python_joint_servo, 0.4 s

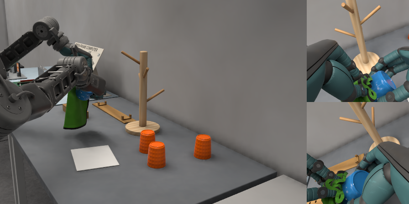R joints 6 41 -37 122 32 -40 92, 452 -39 992, 5 89 -45, 94 -19 -28, 44, tips 11 14 124, 21 73 125, 3 74 125, -12 65 121. L joints 17 16 -40 123 11 -85 52, 455 -3 1021, -1 -34 -94, -100 5 -1, 2, tips 16 -32 125, 22 -51 126, 4 -49 126, -12 -47 122. Torso joints 453. Base. Camera 7 -1094 1262, 55 79 -27, 82 -56 2
right.servo_j([0.103, 0.714, -0.649, 2.136, 0.550, -0.704, 1.607])
right.gripper.move(0.044)
right.move_thumb(0.011, 0.014, 0.124)
right.move_index(0.021, 0.073, 0.125)
right.move_middle(0.003, 0.074, 0.125)
right.move_ring(-0.012, 0.065, 0.121)
left.servo_j([0.290, 0.280, -0.691, 2.149, 0.186, -1.476, 0.908])
left.gripper.move(0.002)
left.move_thumb(0.016, -0.032, 0.125)
left.move_index(0.022, -0.051, 0.126)
left.move_middle(0.004, -0.049, 0.126)
left.move_ring(-0.012, -0.047, 0.122)
torso.move(0.453)
base.move(0.000, 0.000, 0.000)

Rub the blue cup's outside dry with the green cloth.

right.servo_j([0.149, 0.573, -0.631, 2.123, 0.540, -1.024, 1.823])
right.gripper.move(0.029)
right.move_thumb(0.017, 0.045, 0.118)
right.move_index(0.020, 0.058, 0.122)
right.move_middle(0.005, 0.065, 0.123)
left.servo_j([0.289, 0.280, -0.692, 2.147, 0.186, -1.474, 0.908])
left.gripper.move(0.000)
left.move_thumb(0.021, -0.079, 0.099)
left.move_index(0.017, -0.022, 0.110)
left.move_middle(0.005, -0.034, 0.117)
